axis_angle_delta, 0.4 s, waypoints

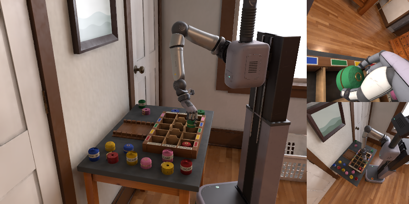R 302 -2 89, 0 0 -100, -35 94 0, 28, tips 12 12 104, 13 67 105, 5 38 53, -9 36 47. Base. Camera 659 1192 679, -12 -92 -36, -99 14 -2

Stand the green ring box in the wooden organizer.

position: 0.2 0.0 -2.7; rotation: -0.33 -0.53 -0.78 0.2; gripper: 1.3; thumb: 0.0 1.2 -0.1; index: 0.1 -1.2 -0.1; middle: 0.0 0.0 0.0; ring: 0.0 0.0 0.0
base: 0.0 0.0 0.0
